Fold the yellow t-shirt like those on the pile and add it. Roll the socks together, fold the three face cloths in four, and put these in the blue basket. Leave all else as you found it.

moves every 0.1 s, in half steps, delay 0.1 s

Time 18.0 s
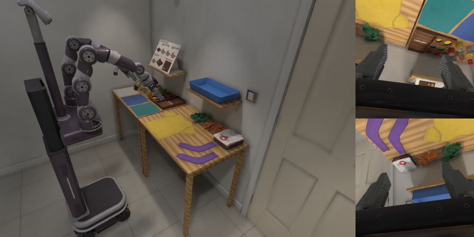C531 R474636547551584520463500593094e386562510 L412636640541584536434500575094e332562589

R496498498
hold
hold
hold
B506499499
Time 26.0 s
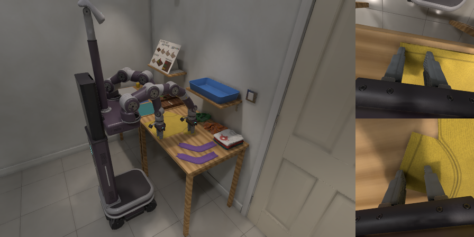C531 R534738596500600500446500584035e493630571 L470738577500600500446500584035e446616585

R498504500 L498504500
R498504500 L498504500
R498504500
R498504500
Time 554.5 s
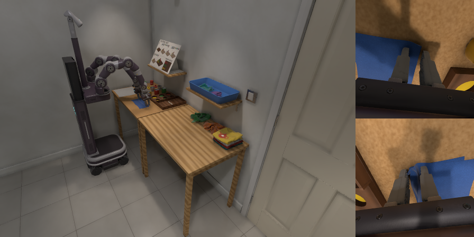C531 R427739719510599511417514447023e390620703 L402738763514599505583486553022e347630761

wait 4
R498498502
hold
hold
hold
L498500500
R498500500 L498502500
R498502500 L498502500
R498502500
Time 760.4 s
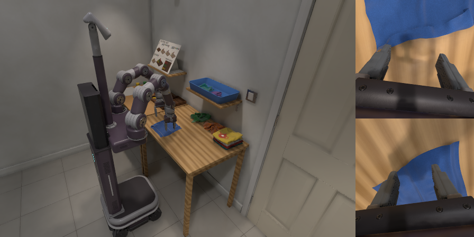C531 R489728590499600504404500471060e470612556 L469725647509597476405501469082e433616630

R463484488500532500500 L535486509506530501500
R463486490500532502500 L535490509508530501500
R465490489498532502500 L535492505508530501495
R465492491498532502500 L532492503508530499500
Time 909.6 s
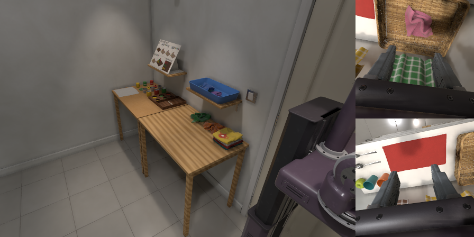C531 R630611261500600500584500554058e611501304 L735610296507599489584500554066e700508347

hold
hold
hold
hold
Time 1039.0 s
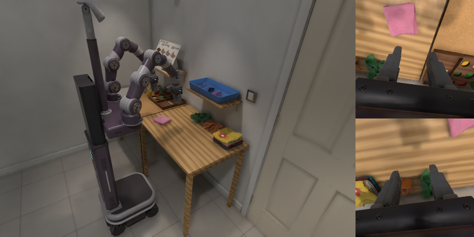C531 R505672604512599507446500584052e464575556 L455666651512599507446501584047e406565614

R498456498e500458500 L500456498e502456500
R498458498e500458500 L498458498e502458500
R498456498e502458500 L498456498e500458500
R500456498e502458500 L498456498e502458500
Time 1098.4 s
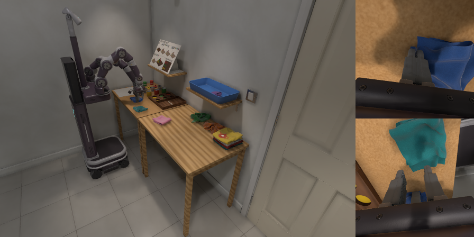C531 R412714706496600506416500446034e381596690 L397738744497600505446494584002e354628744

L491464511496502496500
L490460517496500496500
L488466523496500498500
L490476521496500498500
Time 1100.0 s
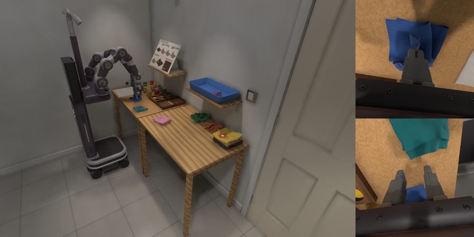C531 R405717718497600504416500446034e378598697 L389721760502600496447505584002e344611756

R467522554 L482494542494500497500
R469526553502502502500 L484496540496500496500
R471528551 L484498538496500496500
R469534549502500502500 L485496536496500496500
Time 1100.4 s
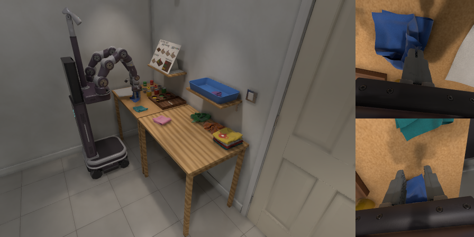C531 R399722730497600504415499447034e377602706 L385720770505600492447510584002e340609763

R471536547 L487496533496500496500
R477528534 L490498523496498498500
R486518521 L493500513
R493508509 L496498504500500500500
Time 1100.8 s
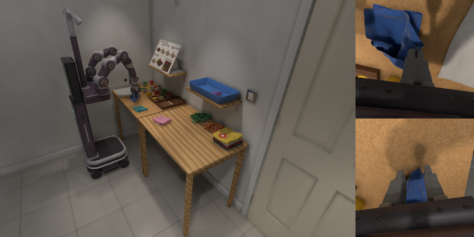C531 R393729739496600504415499447034e376608715 L383720776507599488447514583002e338608768

L498498500
R498498500502500500500
hold
hold
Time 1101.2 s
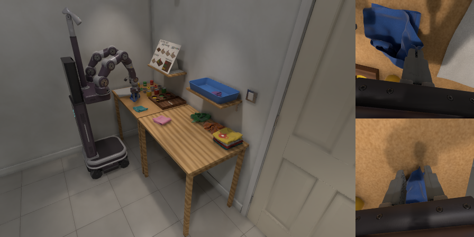C531 R393730740496600505415500447034e375609716 L383719777507599488447514584002e338608769

hold
hold
R500498498
R500498496 L500498498
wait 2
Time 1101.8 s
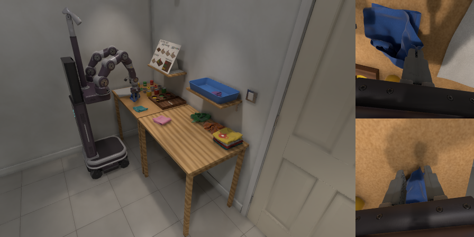C531 R393730739496600505415500447034e375609716 L383719776507599488447514584002e338608769

hold
R498502504
R497508508500500500497
R495516513498500498500
R495524515498498496500
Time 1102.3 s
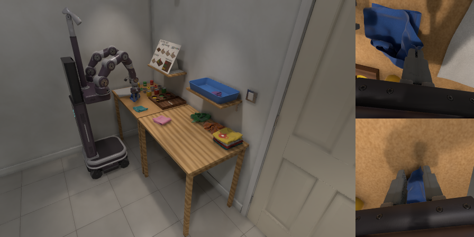C531 R393731741496600505415499447031e376610717 L383719776507599488447514584002e338608769

R497528514498498496500
R497528508498500498500
R498520504498500498500
R498512500
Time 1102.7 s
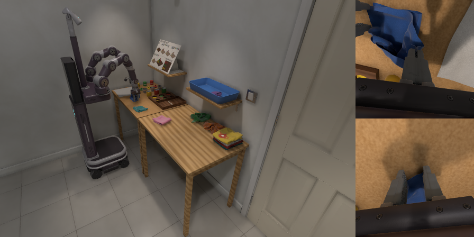C531 R392738743498600502416500446031e376615721 L383719776507599488447514584002e338608769

R498506500500500498497
R500502500500500500509
R500498500500500500500
hold
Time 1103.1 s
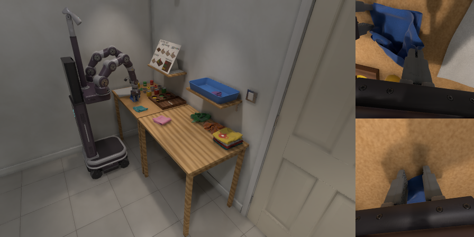C531 R393739744498600502416500446030e376617722 L383719776507599488447514584002e338608769

R498498498
hold
hold
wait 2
R498502500
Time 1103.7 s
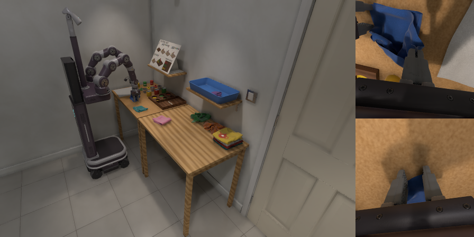C531 R392739743499600502416500446030e376617722 L383719776507599488447514584002e338608769

R498504500
hold
R500502498
R500504498
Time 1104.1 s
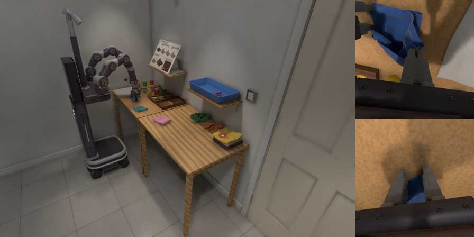C531 R392740744499600502416500446030e376617723 L383719776507599488447514584002e338608769

R498504498
hold
R496504496500500500497
hold
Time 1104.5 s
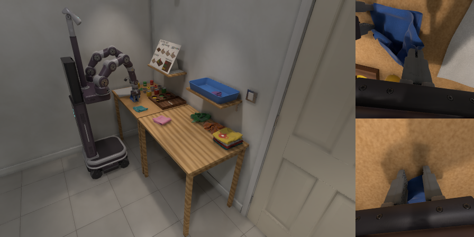C531 R392740744499600502416500446029e376618723 L383719776507599488447514584002e338608769

R496502496500500498497
R495502494
R496504496498500500497
R494504497
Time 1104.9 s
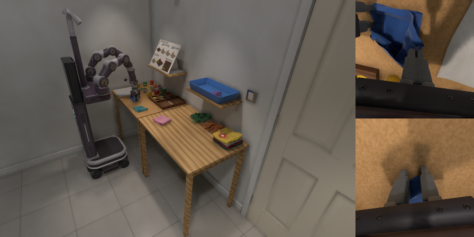C531 R392740743499600502416500446021e376617722 L383720776507599488447514584002e338608769

R496502496500500500497
R495502494
R496504496500500500497
R494504497
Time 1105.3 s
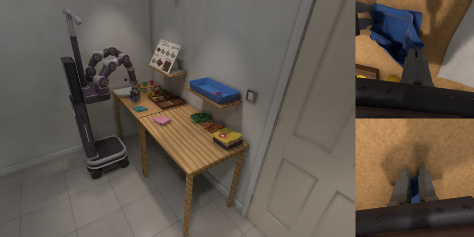C531 R391740743498600502416500446015e376617722 L383719776507599488447514584002e338608769

R496502496500500500497
R493502495
hold
R494504497
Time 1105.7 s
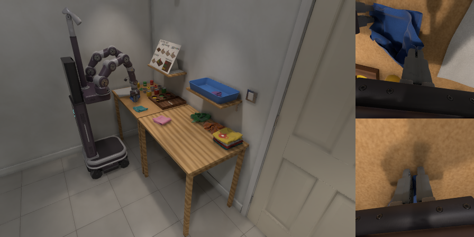C531 R391740743498600503416500446012e376617722 L383720776507599488447514584002e338608769

R493504495498500500497
R491504493
R491504495500500500495
hold
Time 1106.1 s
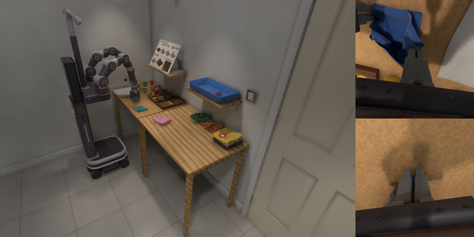C531 R390740742499600502416500446002e376617722 L383719776507599488447514584002e338608769

hold
R496502496
hold
R498504496
hold
R498504496498500500500
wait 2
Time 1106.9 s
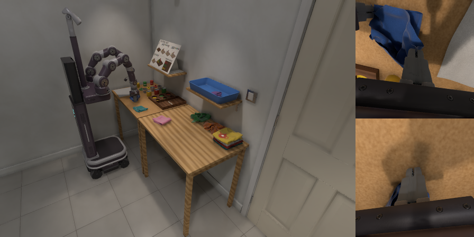C531 R390740742499600502416500446002e375617722 L383719776507599488447514584002e338608769

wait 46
R498494498500500500500
R498488496
R498478496
R498466498 L498498498500500498500
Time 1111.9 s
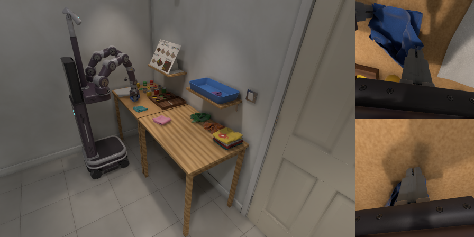C531 R390739742498600502416500446002e375616722 L383720776507599488447514584002e338608769

R502462500
R506464501
R506472501
R504482502
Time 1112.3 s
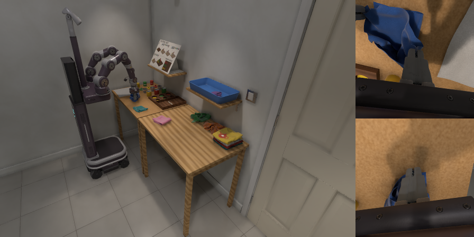C531 R390731742499600502416500446002e373610719 L383719776508599488447514584002e338608769

R500490500
hold
hold
hold
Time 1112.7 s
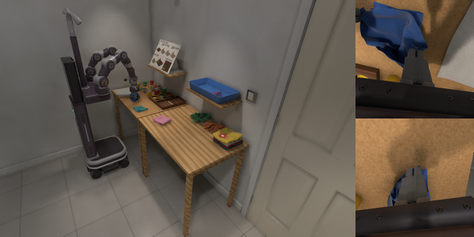C531 R391729742499600502416500446002e373608718 L383719776508599488447514584002e338608769

hold
R506490501 L496496498502500500500
R514478503 L494492499504500502500
R522462504502500498500 L492486499506500501500
R531450505504500498500 L490478501508500503500
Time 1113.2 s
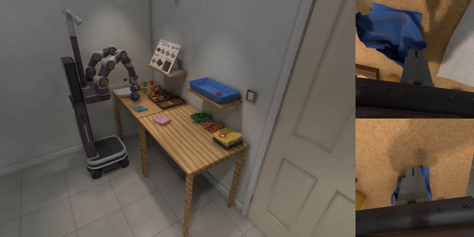C531 R393726743499600502416500446002e373607717 L382719776507599490447512584002e338607768

R533444505504498498500 L490470503510500503500
R533442505 L494464505510500503500
R530440503502500496500 L496458504508500501500
R524440502502500496500 L501454508506500499500
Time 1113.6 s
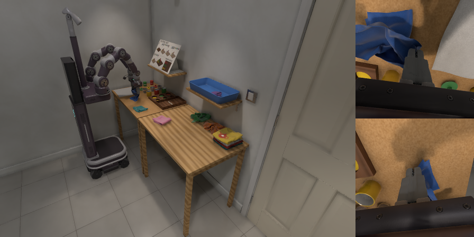C531 R401714744500600505416503446002e372601712 L381712777505600497447505584002e335603766

R522436500502500496500 L505446512504500498500
R522436498502500496500 L512438515504500498500
R522436498504500496500 L516432517504500496500
R520438500 L516432517
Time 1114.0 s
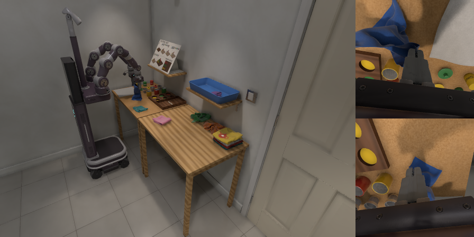C531 R406700744504600507416507446002e369594706 L383699780507600501447503585002e330597764

R520438504502500496500 L518434516502500496500
R523438506504500496500 L520436516504500496500
R525438506504500496500 L520438516504500496500
R525438508501500494500 L522440516504500496500
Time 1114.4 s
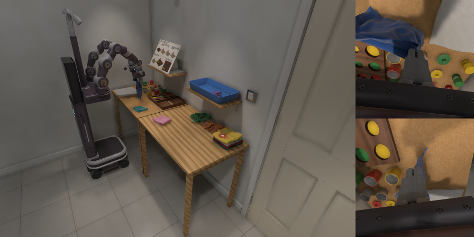C531 R411687745506599509416510446002e366590701 L387685784511599503447503584002e325592764

R525438512501500494500 L524440518504500496500
R525442512504500496500 L522442518504500496500
R519456508 L515456513502500496500
R513472505502500498500 L511472507
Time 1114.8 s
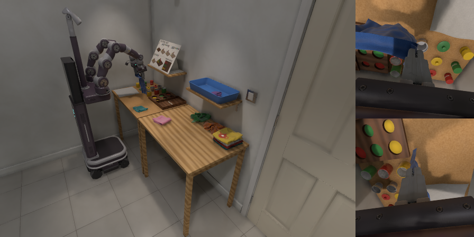C531 R417674747510599511417514447002e364587699 L392673788514599505447503585002e323590764

R504486504 L504486504502500498500
L500496500
L498498498
R498498498
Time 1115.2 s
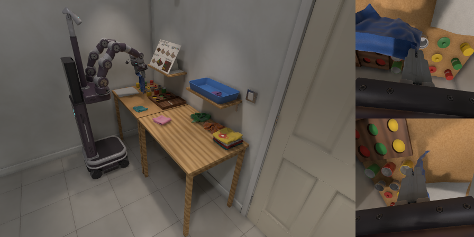C531 R418671748511599511417515447002e365587698 L393670789515599506447503585002e323590764

hold
hold
hold
hold
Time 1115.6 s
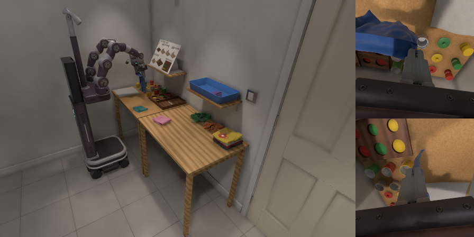C531 R418671748511599511417515447002e364587698 L393670789515599506447503585002e323590764

hold
hold
hold
hold
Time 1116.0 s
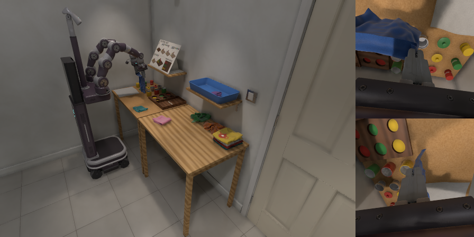C531 R418671748511599511417515447002e364587698 L393670788515599506447503585002e323590764

hold
hold
hold
hold
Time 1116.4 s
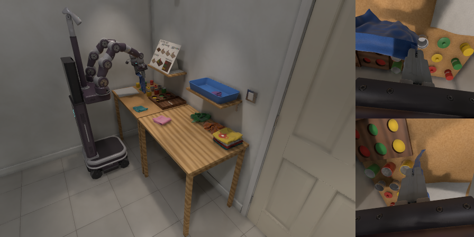C531 R418671748511599511417515447002e364587698 L393670788515599506447503585002e323590764

hold
hold
hold
hold
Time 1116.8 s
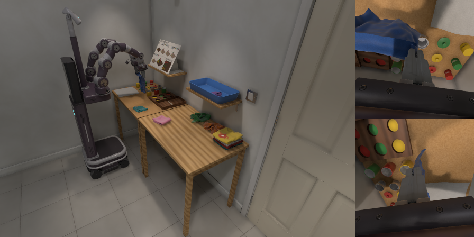C531 R418671748511599511417515447002e364587698 L393670788515599506447503585002e323590764

hold
hold
hold
hold
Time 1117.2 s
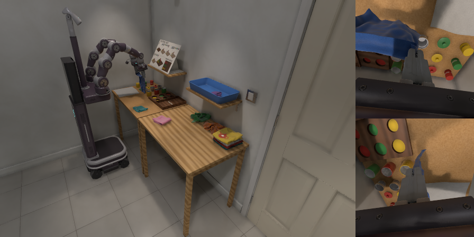C531 R418671748511599511417515447002e364587698 L393670788515599506447503585002e323590764

R513500507502500498500 L513498509
R530502515502500496500 L530502517502500498500
R543508524501500494500 L543510526503500494500
R547516525503500494500 L545518528503500492500
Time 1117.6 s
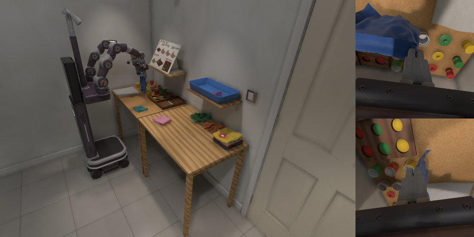C531 R423672750513598512417517447002e367589700 L397671791516599506447503585002e326592765

R528530515 L526532518
R502544502500500500500 L502544502500500500500
R485554489498500502500 L485554491498500502500
R476560484498502502500 L477560486498500502500
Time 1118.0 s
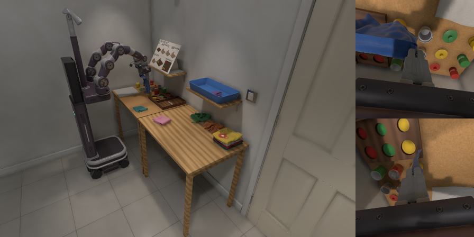C531 R427680753513598512417518447002e372593704 L402679794517598507447503585002e331597767

R472560483498502504500 L470560483496500504500
R468556479496500504500 L466554479496500504500
R465552475496500504500 L462550478498500504500
R463550474498500504500 L459550476498500504500
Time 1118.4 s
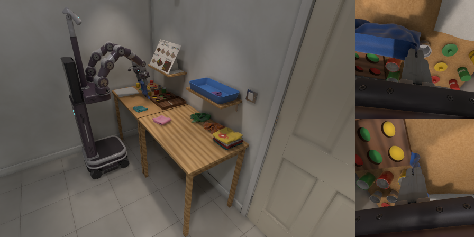C531 R421694749510599510416514447002e373596705 L396692790514599504447504585002e332599768

R461550474 L459550474496500504500
R461548476498500502500 L459548474496500504500
R459546476496500504500 L459546474498500504500
R459546474 L457546474498500504500
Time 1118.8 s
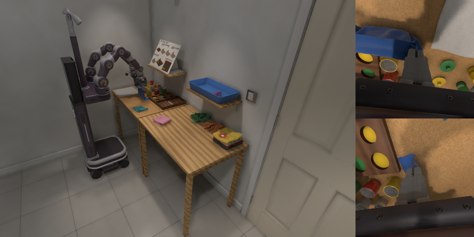C531 R413705743508599509416511447002e373597706 L387704785511599503447504585002e332600767

R459546472498500504500 L457544474
R457544472498500504500 L457544474496500502500
R457544472496500504500 L455542472496500504500
R457544472 L455542472498500504500
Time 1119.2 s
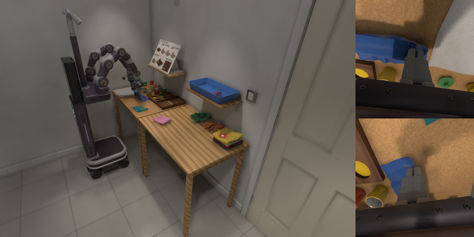C531 R404715737505600507416508447002e373599707 L378714779509600501447504585002e333602766

R455542472498500502500 L455542472498500504500
R455540470498500504500 L453540473496500504500
R455540470496498504500 L453538471496500504500
R453540471496500504500 L453538471
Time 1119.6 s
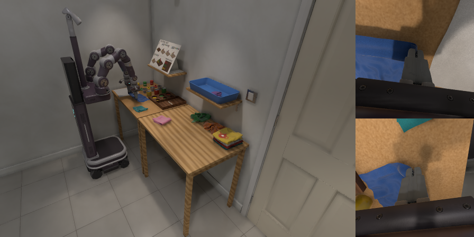C531 R394725731502600505416505447002e373602709 L369724773505600499447504584002e334605765

R453538469498500504500 L451538471498500502500
R453534469498500504500 L451534469498500504500
R451532469 L451532469498500504500
R451530469498500502500 L451530471498500502500
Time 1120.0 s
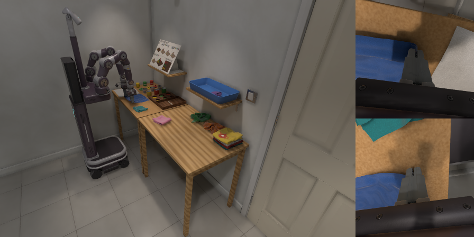C531 R384733725499600504416501446002e373607711 L358732766503600498447503584002e336608763

R461522476 L460522478
R476514484 L474512484
R487506493 L487504493
R496500498
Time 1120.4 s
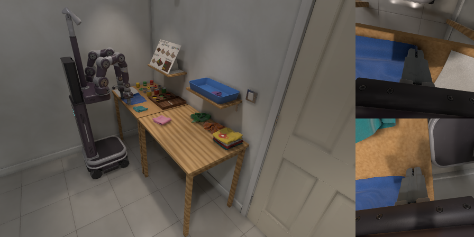C531 R377738720499600503416500446002e369612709 L351737762502600497447504584002e335612760

hold
L498500498
hold
hold
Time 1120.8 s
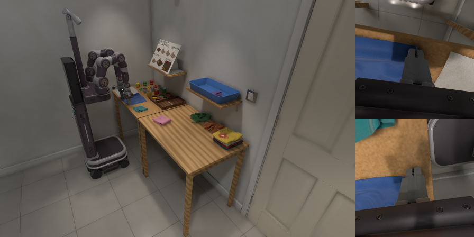C531 R377738720498600503416500446002e369612709 L351737762502600497446504584002e334612760

hold
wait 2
R496500498500500500509 L498500502500500502510
R492500497500500500517 L496502504500500502519
R489500495 L495502507
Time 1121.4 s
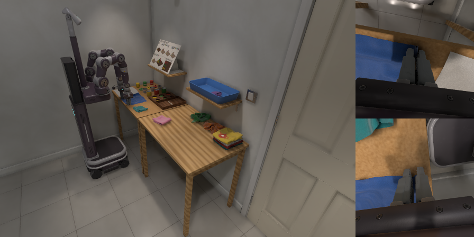C531 R377738720498600503416500446019e369612709 L351737762501600497446503584020e335612761

R491500495 L493500509
R493502495 L493500507
R496500498 L494502505
R496500496 L493502509
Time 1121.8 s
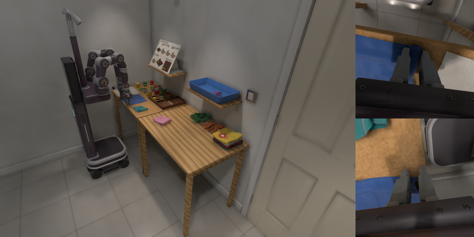C531 R375739719498600503416500446019e367613708 L350738764501600497446503584021e334612762

R493500493 L489500515
R491500493 L488498517
R491498493 L486500518
R491498493 L484500520
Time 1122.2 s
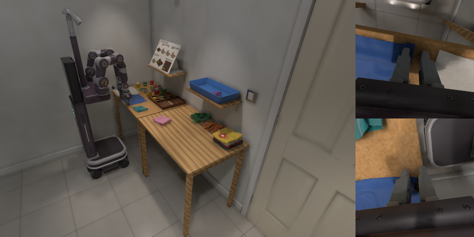C531 R374739718498600503416500446019e366613707 L348738767501600497447503584021e333613764

R491498491 L484498520
R493496495 L486496518
R495494494500500500503 L489494515
R498484496 L491484511
